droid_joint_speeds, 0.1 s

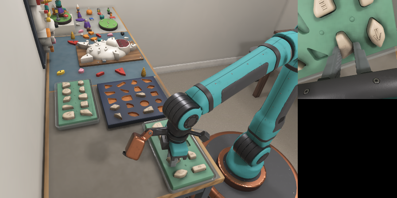R joints -11 -5 113 0 72 21, 578 105 44, 0 0 -100, 16 99 0, 23. Base. Camera 824 493 673, -27 -72 -64, -95 31 6

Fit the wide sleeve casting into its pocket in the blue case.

[0.00, -0.02, -0.09, 0.00, 0.11, 0.00, 1.00, 0.000, 0.000, 0.00]
